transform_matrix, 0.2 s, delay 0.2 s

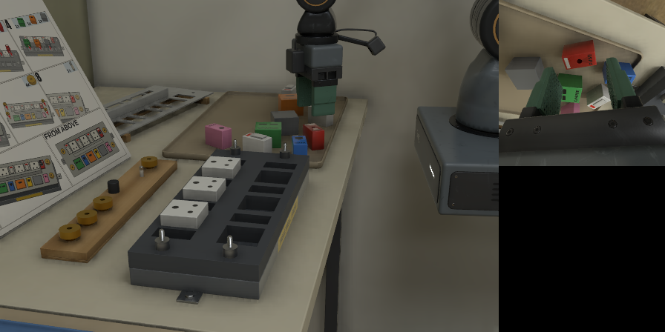R 360 -10 81, -1 1 -100, -39 92 1, 56. Base. Camera 345 1098 381, 11 -93 -35, -99 -11 -1
matrix: -0.919 -0.394 -0.005 0.360 -0.394 0.919 0.008 -0.010 0.002 0.009 -1.000 0.081; gripper: 0.056
base: 0.000 0.000 0.000

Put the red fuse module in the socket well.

matrix: -0.922 -0.387 -0.003 0.358 -0.387 0.922 0.004 -0.016 0.001 0.005 -1.000 0.064
